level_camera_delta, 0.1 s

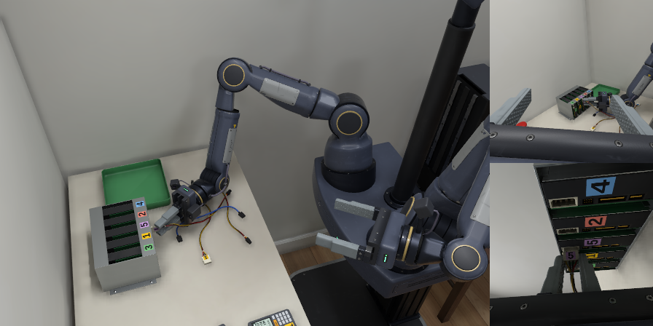R -222 974 769, -61 0 -79, 0 100 0, 20. L 164 662 537, -90 7 42, 43 23 87, 110. Camera 1845, 0 69 72, 100 0 0

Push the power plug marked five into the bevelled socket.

R491497498500502500490 L500500500
